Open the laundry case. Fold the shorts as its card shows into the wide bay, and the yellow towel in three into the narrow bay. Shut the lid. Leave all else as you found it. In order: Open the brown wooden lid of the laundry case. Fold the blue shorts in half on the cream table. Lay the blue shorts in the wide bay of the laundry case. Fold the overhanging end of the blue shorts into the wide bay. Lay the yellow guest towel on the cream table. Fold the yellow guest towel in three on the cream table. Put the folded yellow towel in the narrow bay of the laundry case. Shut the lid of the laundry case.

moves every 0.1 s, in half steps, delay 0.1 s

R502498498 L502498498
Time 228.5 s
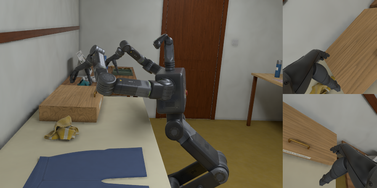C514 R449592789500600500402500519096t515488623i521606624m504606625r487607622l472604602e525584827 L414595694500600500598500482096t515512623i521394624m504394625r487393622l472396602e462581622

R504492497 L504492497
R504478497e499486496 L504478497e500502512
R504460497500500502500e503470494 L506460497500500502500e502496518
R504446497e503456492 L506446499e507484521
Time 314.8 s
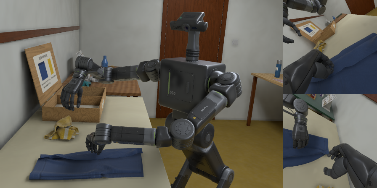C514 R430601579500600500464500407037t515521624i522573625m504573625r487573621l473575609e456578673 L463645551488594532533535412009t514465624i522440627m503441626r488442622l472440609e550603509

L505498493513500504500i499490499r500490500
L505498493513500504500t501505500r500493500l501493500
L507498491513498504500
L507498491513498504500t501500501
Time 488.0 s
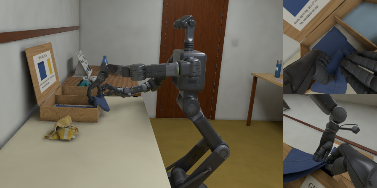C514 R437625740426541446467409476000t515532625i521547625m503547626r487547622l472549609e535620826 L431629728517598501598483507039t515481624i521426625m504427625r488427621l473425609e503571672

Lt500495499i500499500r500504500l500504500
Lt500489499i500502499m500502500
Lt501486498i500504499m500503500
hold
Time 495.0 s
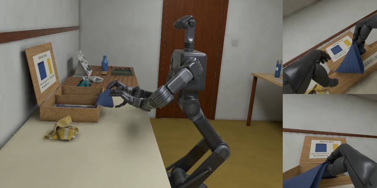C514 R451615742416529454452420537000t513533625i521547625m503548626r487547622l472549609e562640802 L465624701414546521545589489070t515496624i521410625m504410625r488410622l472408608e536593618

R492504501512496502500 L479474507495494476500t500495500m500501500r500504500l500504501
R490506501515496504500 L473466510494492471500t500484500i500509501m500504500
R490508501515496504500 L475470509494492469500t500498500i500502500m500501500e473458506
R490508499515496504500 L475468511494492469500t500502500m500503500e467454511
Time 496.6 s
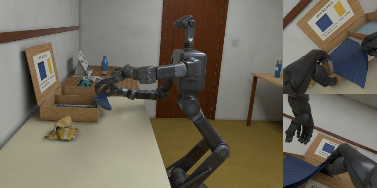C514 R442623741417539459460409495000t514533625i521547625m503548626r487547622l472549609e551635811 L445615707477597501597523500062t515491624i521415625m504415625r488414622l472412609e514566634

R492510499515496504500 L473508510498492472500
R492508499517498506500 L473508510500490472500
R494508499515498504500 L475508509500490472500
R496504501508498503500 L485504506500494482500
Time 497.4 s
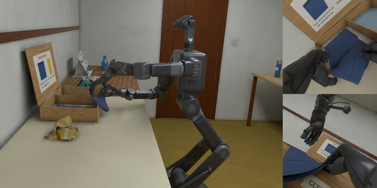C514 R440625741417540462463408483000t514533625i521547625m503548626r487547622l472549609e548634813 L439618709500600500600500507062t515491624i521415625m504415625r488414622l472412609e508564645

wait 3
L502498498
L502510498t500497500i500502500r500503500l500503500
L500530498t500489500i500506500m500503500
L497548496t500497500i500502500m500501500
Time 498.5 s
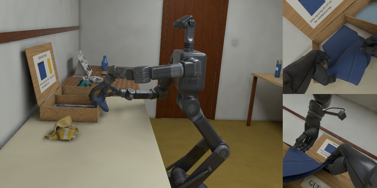C514 R440625741417540462463408484000t514533625i521547625m503548626r487547622l472549609e548634813 L438631708500600500600500507050t515484624i521420625m504418625r488417622l472416609e509571646

L500518498
L502504498
hold
hold
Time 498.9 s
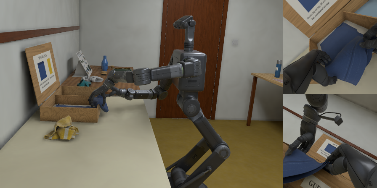C514 R440625741417540462463408484000t514533625i521547625m503548626r487547622l472549609e548634813 L438635708500600500600500507056t515488624i521418625m504418625r488417622l472416609e509572646

L502496500t500495500i500505500m500505500r500505500l500504500
hold
Lt500495500i500505500m500505500r500505500l500504500
L502496500t500496500i500505500m500505500r500505500l500504500
Lt500496500m500505500r500505500l500504500
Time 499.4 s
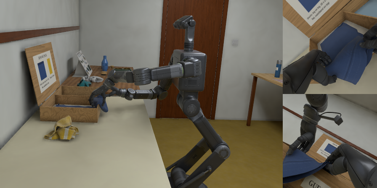C514 R440625741417540462463408484000t514533625i521547625m503548626r487547622l472548609e548634813 L438635708500600500600500507046t515484624i521423625m504423625r488422622l473420609e509572646

Lt500496500i500504500m500505500r500505500l500504500
Lt500496500i500504500m500505500r500505500l500504500
Lt500496500i500504500m500505500r500505500l500504500
Lt500496500i500504500m500505500r500505500l500504500
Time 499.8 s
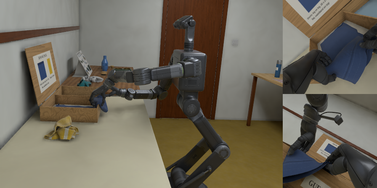C514 R440625741417540462463408484000t514533625i521547625m503548626r487547622l472549609e548634813 L438634708500600500600500507035t515479624i521428625m504429625r488429622l473425609e509572646

Lt500496500i500504500m500505500r500505500l500504500
Lt500495500i500504500m500505500r500505500l500504500
Lt500495500i500504500m500505500r500505500l500505500
Lt500495500i500504500m500505500r500505500l500505500
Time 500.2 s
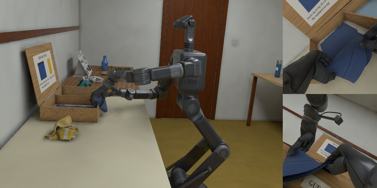C514 R440625741417540462463408484000t514533625i521547625m503548626r487547622l472549609e548634813 L438634708500600500600500507025t515475625i521433625m504436625r488435622l472430609e509572646

Lt500495500i500504500m500505500r500505500l500506500
Lt500494500i500504500m500505500r500505500l500506500
Lt500494500i500504501m500506500r500506500l500506500
L502498500t500493499i500504500m500506499r500506500l500506500
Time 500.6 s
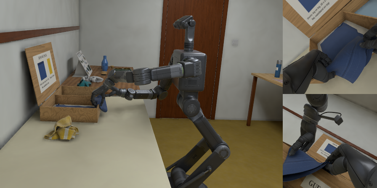C514 R440625741417540462463408484000t514533625i521547625m503548626r487547622l472549609e548634813 L438634708500600500600500507017t515472625i521438625m504441626r488441622l472438610e509572646

Lt500496499i500506500m500507499r500506499l500506500
Li500507500m500507499r500507499l500506500
Lm500502499r500507499l500506500
Li500508499r500508499l500506500
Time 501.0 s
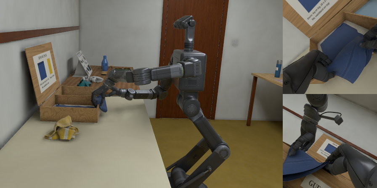C514 R439625741417540462463408484000t514533625i521547625m503548626r487547622l472548609e548634813 L438634708500600500600500507014t515473625i521443626m503444627r487444623l472445610e509572646

Li500509498r501502498l500505500
Lt500495499r501502498
Lt500490498i499506498m501503499r501505498
Lt500488498i498507498m501504499r501503499
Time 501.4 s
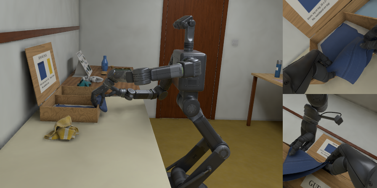C514 R440625741417540462463408484000t514533625i521547625m503548626r487547622l472549609e549634813 L438634708500600500600500507014t515473625i522445627m504444626r487445623l472451610e509572646

L506498501
L506496499t500488497i499508497r501504498
L506494499t500487497i499509497m500505498r500504498
L506492499
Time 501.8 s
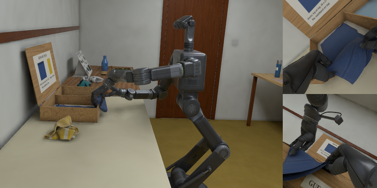C514 R439626741417540462463408484000t514533625i521547625m503548626r487547622l472549609e549634813 L438634708500600500600500507013t515472625i521444627m504444626r487444623l472451610e509572646

L506488499
L504486499
L504486499
L504486499
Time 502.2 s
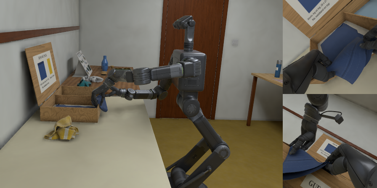C514 R440625741417540462463408484000t514533625i521547625m503548626r487547622l472549609e549634813 L438633708500600500600500507013t515472625i521444627m504444627r487444623l472451610e509572646

R502498500 L504486501
L504484501
L504484501
R502496500502500500500 L502484502
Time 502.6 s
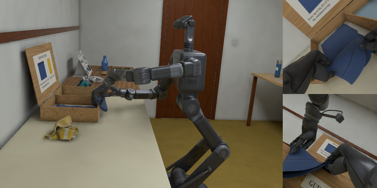C514 R439626741417540462463408484000t514533625i521547625m503548626r487547622l472548609e549634813 L438632708500600500600500507013t515472625i521444627m504444627r487444623l472451610e509571645

Re495496505 L502486502
L504486501
L504488501i500509497
L504490499
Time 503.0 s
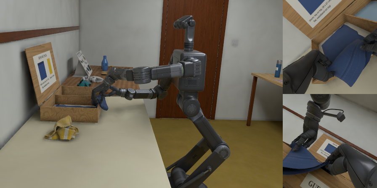C514 R439625741417541462463409483000t514533625i521547625m503548626r487547622l472549609e548633814 L438630708500600500600500507009t514469625i521445627m504445626r487447622l472451610e509570645

L502492500
L504492499
L504492499
L502492500502500500500t501491498
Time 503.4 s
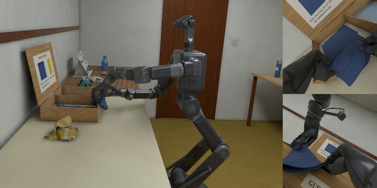C514 R439625741417541462463409483000t514533625i521547625m503548626r487547622l472549609e548633814 L439628708500600500600500507007t515468625i522447626m504446626r487447622l472451610e509569645

L502494500
hold
hold
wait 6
L496496499499506496500
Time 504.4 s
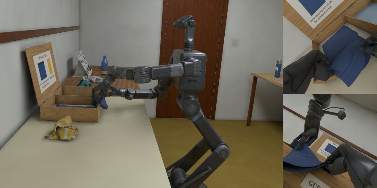C514 R439625741417541462463409483000t514533625i521547625m503548626r487547622l472548609e548633814 L438628708500600501600500507006t515467625i522447626m504446626r487447621l472451610e509569645

L490494497499510492500t501488496i499510497m500505498
L485494496499512490500t502482494i498513495m500506497r501502499
R502498500 L483494496499514490500t502480493i498513495
L483496494499514494500m501506497
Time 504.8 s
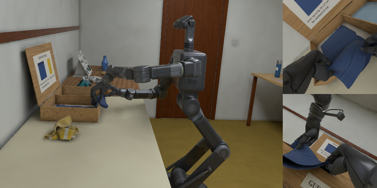C514 R439625741417541462463409483000t514533625i521547625m503548626r487547622l472549609e548633814 L436627708506600500600494500005t515467625i521448626m504446626r488448621l472451610e508569647

L485496494499514496500r500501500
L487500494499516496500
L489500493499516496500
L489502493499516496500
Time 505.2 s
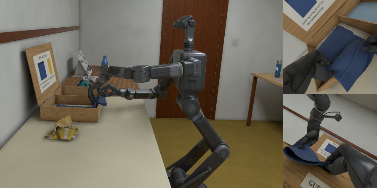C514 R439625741417541462463409483000t514533625i521547625m503548626r487547622l472549609e548633814 L433628707510599498599490489004t515467624i521448626m504447625r488448621l472451610e508569648

L487502494499514496500
L487502494499514496500e497498510
L489500495499514496500e497498510
L494498497500510498500e497498508
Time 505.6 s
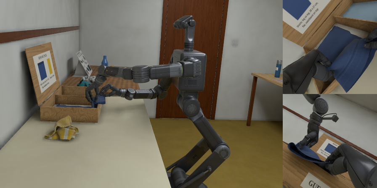C514 R439625741417541462463409483000t514533625i522547625m503548626r487547622l472548609e548633814 L430628706513599497597487479004t515467624i521448626m504447625r488449621l472451610e507569650

hold
hold
hold
L506498497
L510498499
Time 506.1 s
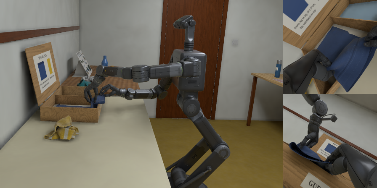C514 R439625741417541462463409483000t514533625i522547625m503548626r487547622l472549609e548633814 L430628705513599496596486476004t515467624i521448626m504447625r488449621l472451610e507569650

L512498498
L512498498
hold
hold
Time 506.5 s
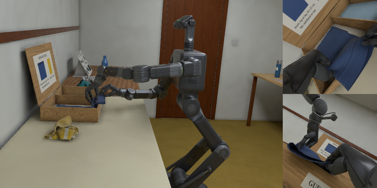C514 R439625741417541462463409483000t514533625i522547625m503548626r487547622l472549609e548633814 L431628705513599496596486476004t515467624i521448626m504447625r488449621l472451610e507569649

hold
Lt502481494
Lt501488496i500505498m500500499r500496500l499495500
L502496500502500500500t500501499i500491500m500490500r499488501l499486501
Lt500510500i500484500m500487499r500484500l500479500
L502496500t500513500i500482499m500485499r500489500
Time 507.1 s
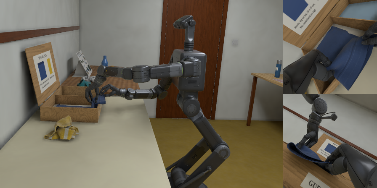C514 R439625741417541462463409483000t514533625i522547625m503548626r487547622l472548609e548633814 L431628705514599497596486476009t515466624i521443626m504441625r487441622l471442610e507569649

Lt500511500i500486498m500489500r500490500l501492499
Lt500505500i500494499m500494501l501494499
L502496502t500501500i500499500
hold
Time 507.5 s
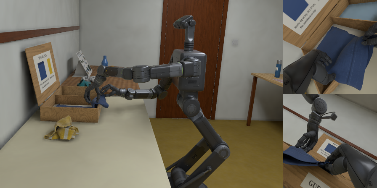C514 R439625741417541462463409483000t514533625i522547625m503548626r487547622l472548609e548633814 L431628705514599497596486476036t515479624i521427625m504428625r487429622l472428609e507569649

Li500501500m500501500
Li500501500
hold
L504494499t500502500i500498500m500497500r500497500l500497500
L508464497501500510500t500508500i500492500m500491500r500491500l500492500
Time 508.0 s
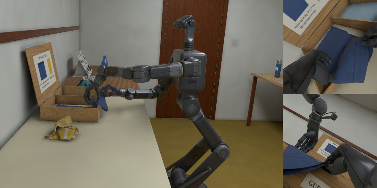C514 R439625741417541462463409483000t514533625i522547625m503548626r487547622l472549609e548633814 L432628705514599497596486476035t515479624i521428625m504428625r487428622l472425609e507569649

L512432496505500520500t500513500i500486500m500486500r500487500l500487500
L517426494506498527500t500512500i500488500m500488500r500488500l501491501
L527448492506498529500
L533470493506500531500l500498500e529494444
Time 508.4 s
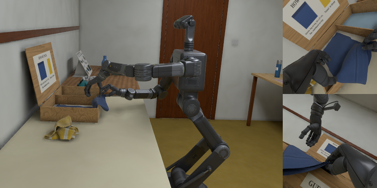C514 R440625741417541462463409483000t514533625i521547625m503548626r487547622l472549609e548633814 L434616704496600500597504477062t515491624i521414625m504414626r487414622l473413610e512565638

L537484493508502531500
L540490495508502529500
L542492494508500529500
L540492495508500531500
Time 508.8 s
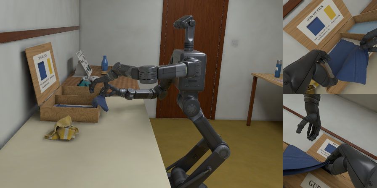C514 R439625741417541462463409483000t514533625i522547625m503548626r487547622l472548609e548633814 L441613703474596506594526477064t515493624i521414625m504414626r487413622l472412609e519568628

L539494493508500531500
L539494493508500531500
L538498495508500531500
L534508497508500531500
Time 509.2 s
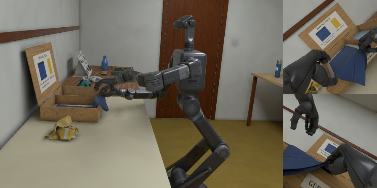C514 R439625741417541462463409483000t514533625i521547625m503548626r487547622l472549609e548633814 L448612702453588511585548479064t515493624i521414625m504414626r487413622l472411609e526576620

L532520498506500531500e534552483
L530528500506500531500e535556487
L528530500508500531500e535558493
L529530502508500531500
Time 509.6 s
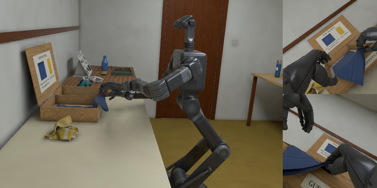C514 R440625741417541462463409483000t514533625i522547625m503548626r487547622l472548609e548633814 L453617702435574516572567483064t515493624i521414625m504414626r487413622l472411609e534588618

L530530500506500531500
L528530500506500531500
L528528500509500533500
L526528500509500533500
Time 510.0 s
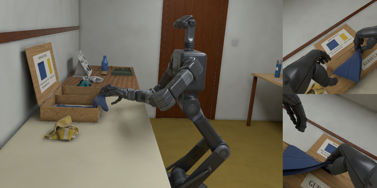C514 R440625741417541462463409483000t514533625i522547625m503548626r487547622l472548609e548633814 L459622702420557519556582487064t515493624i521414625m504414626r487413622l472411609e541600618

L526528500506500531500
L518518502505502520500
hold
L502498502500500502500
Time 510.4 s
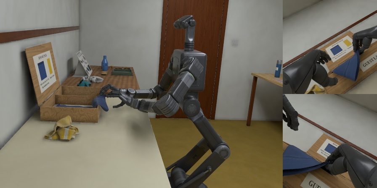C514 R440625741417541462463409483000t514533625i522547625m503548626r487547622l472549609e548633814 L462626702413544522543590490064t515493624i521414625m504414626r487413622l472411609e545606620

hold
hold
L490486501496496488500t500498500i500501500r500503500l500503500e486486498
L480474503495494476500t500492500i500504500m500502499e475474497
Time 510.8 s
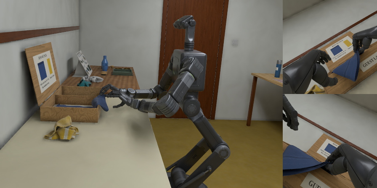C514 R440625741417541462463409483000t514533625i522547625m503548626r487547622l472549609e548633814 L462626702414547520545588490063t515492624i521414625m504414626r487414622l473413610e544605620

L476466505494492471500t500497500i500502500m500502500r500501500l500499500e469468498
L478468505494492471500t500494500i500503500m500502500r500501500l500500499
L481470507494494471500t500502500i500501500m500502500l500501500
L478470505494494471500i499500500l500502500
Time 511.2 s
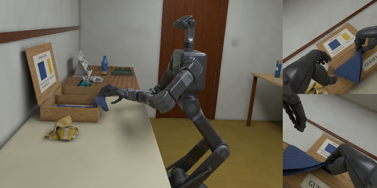C514 R440625741417541462463409483000t514533625i522547625m503548626r487547622l472548609e548633814 L457620703425564514563577489055t515487624i521417625m504416625r487416622l473416611e538598620

L478470505494492471500i500499500l500502500
L478470505496492470500l499497498
L476470505496492468500l499496498
L476474505494492469500l499495498e456452518
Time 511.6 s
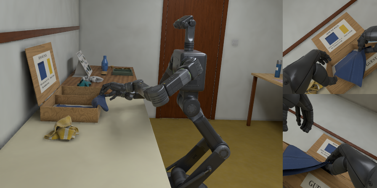C514 R440625741417541462463409483000t514533625i522547625m503548626r487547622l472548609e548633814 L453615703440579508579561491058t515489624i521417625m504417625r487416622l473419611e530591623

L477484507496492470500l499496498
L479496509498492470500l499496498
L477506507498490470500l499496498
L477508507498490470500l499496498
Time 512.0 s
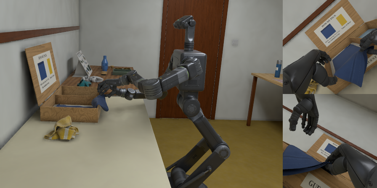C514 R439625741417541462463409483000t514533625i522547625m503548626r487547622l472549609e548633814 L448614705458591503591542495058t515489624i521417625m504417625r487416622l473418611e522584628

L477508507500490472500l499496498
L475506507500492472500l499496498
L477508507500492472500l499496498
L477508507500490470500e471478540
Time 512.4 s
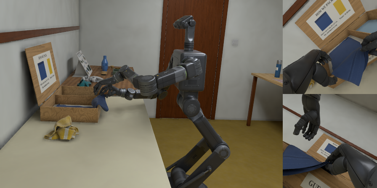C514 R439625741417541462463409483000t514533625i522547625m503548626r487547622l472548609e548633814 L443617706478598501598522500058t515489624i521417625m504417625r487416622l473418611e516581636

L477508507500490470500
L477510507498492472500
L480530505499494480500
L486550504500496488500
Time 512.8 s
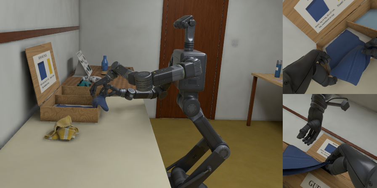C514 R439625741417541462463409483000t514533625i522547625m503548626r487547622l472549609e548633814 L439621707497600500600503506058t515489624i521417625m504417625r487416622l473417611e511579644

L492570499
L496572499
L498548498
hold
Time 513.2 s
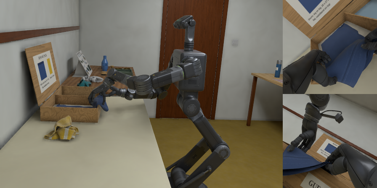C514 R439625741417541462463409483000t514533625i522547625m503548626r487547622l472549609e548633814 L438634707500600500600500507058t515489624i521417625m504417625r487416622l473417611e512585647

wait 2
L502498500
Lt500497500i500503500m500503500r500503500l499494498
Lt500494500i500505500m500505500r500505500l499497498
L504498499500498498500i500505500r500505500l499497498
